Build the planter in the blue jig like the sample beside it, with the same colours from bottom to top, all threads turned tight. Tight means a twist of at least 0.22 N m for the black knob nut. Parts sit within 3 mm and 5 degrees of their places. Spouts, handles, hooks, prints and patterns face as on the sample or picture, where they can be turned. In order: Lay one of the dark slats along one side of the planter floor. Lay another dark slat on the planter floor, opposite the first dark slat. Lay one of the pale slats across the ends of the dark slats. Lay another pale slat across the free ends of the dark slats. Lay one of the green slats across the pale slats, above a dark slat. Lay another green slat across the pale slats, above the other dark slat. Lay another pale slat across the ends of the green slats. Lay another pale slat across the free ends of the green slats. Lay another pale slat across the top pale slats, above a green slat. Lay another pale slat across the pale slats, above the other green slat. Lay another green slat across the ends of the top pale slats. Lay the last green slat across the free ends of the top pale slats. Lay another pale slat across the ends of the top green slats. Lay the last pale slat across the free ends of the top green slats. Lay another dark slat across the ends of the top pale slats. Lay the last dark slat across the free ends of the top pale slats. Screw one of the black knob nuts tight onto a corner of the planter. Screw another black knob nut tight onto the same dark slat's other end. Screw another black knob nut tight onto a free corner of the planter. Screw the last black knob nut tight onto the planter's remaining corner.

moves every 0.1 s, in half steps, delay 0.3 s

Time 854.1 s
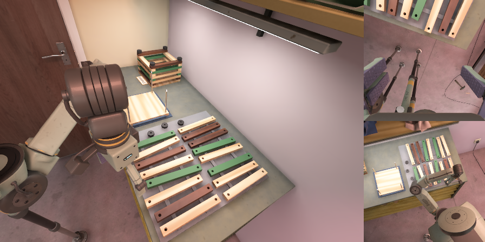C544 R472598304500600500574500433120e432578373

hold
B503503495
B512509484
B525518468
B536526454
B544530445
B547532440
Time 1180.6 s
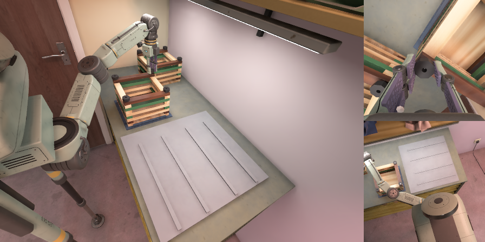C544 R465621485500600500437500422032e413594419

R497500501500608500500
R499500502500604500500e500500500
R499500502500588500500
R499500502500564500511
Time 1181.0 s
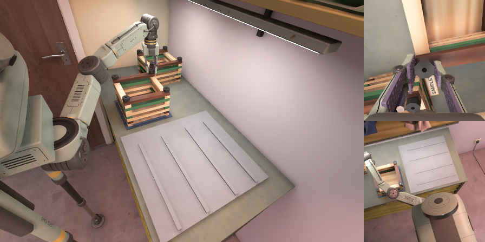C544 R465621485500600500401500489032e413595419

R499500502500540500500
R500500500500520500500
hold
hold
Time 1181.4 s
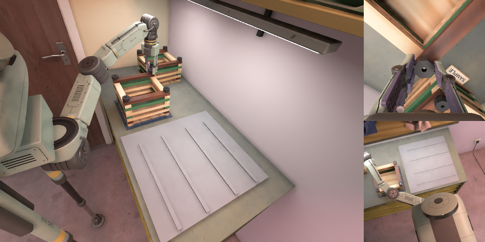C544 R465621485500600500408500539040e413595419

R500500500500500500500
hold
R500500500500496500500
R500500500500476500500
R500500500500450500500
R500500500500422500500e499494497
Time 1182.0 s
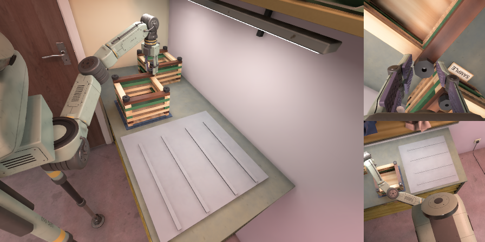C544 R465621485500600500409500541043e413595419

R500500500500404500500
R499500502500394500500
R500500500500392500500e498496499
R500500500500390500500
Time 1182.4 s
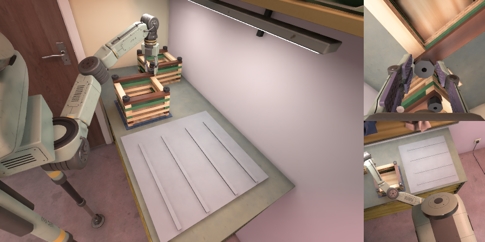C544 R465621485500600500400500499043e413594419

R500498500500390500500
R500500500500392500500e500498500
R500502500500394500500
R500500500500392500500
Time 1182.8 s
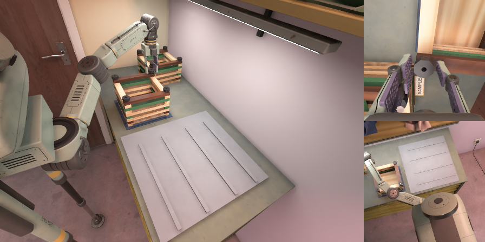C544 R465621485500600500431500428043e413594419

R500500500500392500500e501494498
R500500500500390500500
R500498500500392500500
R500500500500392500500e500498500
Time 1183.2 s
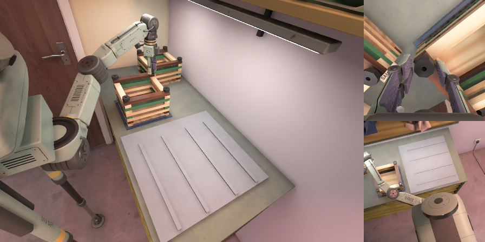C544 R465621485500600500502500400043e413594419

R500502500500392500500
R500500500500392500500e499492497
R500500500500394500500
R500498500500392500500
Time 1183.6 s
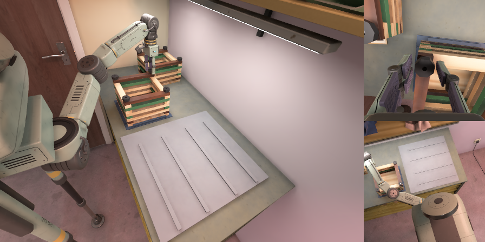C544 R465621485500600500574500433043e413593419

R500500500500392500500e499494497
R500502500500394500500
R500500500500392500500
R500500500500394500500
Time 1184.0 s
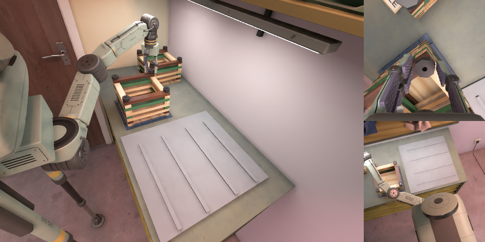C544 R465621485500600500600500506043e413592418

R500500500500394500500e498494496
R500500500500394500500
R500498500500392500500
R501500498500392500500e497494498
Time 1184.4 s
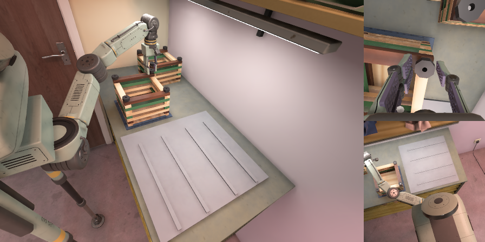C544 R465621485500600500566500575043e413591418

R500500500500396500500
R500500500500414500500
R500502500500434500479
R500500500500460500500
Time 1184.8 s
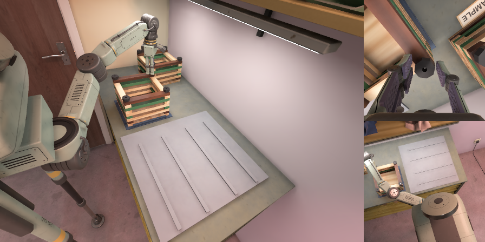C544 R465621485500600500493500600043e413590418

R500500500500482500500
R500500500500494500500
R500500500500498500500
hold
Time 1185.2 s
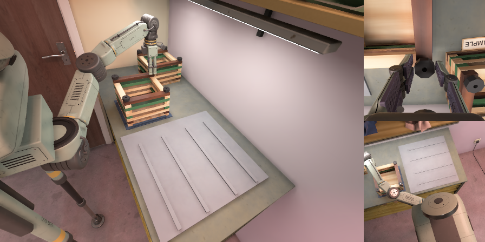C544 R465621485500600500453500588033e413590418

hold
R500500500500524500500e499494497
R500500500500552500500
R500500500500578500500
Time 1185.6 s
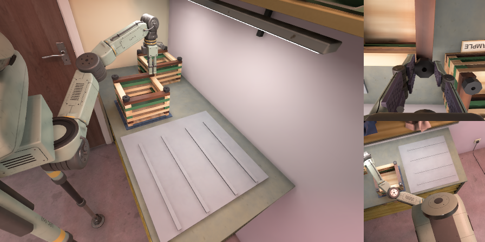C544 R465621485500600500451500587032e413590418

R500500500500598500500
R500500500500604500500e498504499
R500500500500606500500
R500500500500608500500
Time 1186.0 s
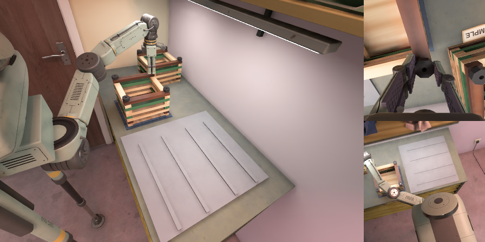C544 R465621485500600500493500600032e413591418

R501500498500606500500e497502501
R501500498500610500500
R499500497500610500500
R498500499500606500500e497502501
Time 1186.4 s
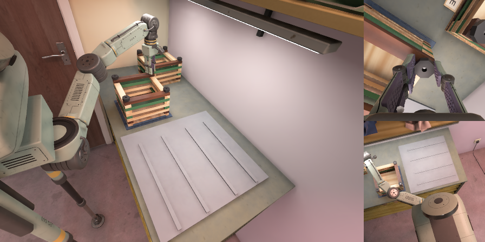C544 R465621485500600500566500576032e413592418

R498500499500606500500
R498500499500606500500
R499500497498608499500e498500499
R499500497498610499500
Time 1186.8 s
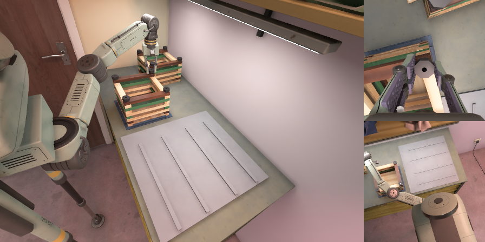C544 R465621485500600500600500505032e413592419

R498500499500610500500
R498500499500606500500
R498500499500604500500e499500502
R498500499500608500500
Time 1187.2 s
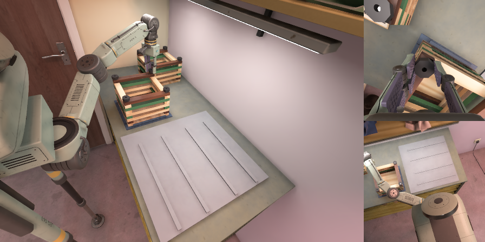C544 R465621485500600500573500432032e413593419

R498500499500608500500
R498500499499608502500e501500498
R498500499499606502500
R498500499500608500500
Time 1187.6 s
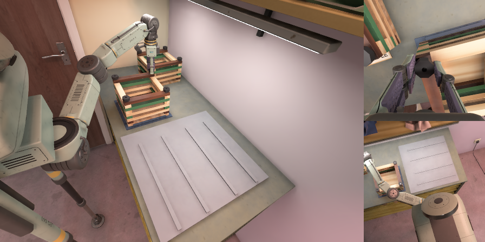C544 R465621485500600500502500400032e413594419

R498500499500608500500
R497500501500610500500e500498500
R497500501500608500500
R497500501500606500500
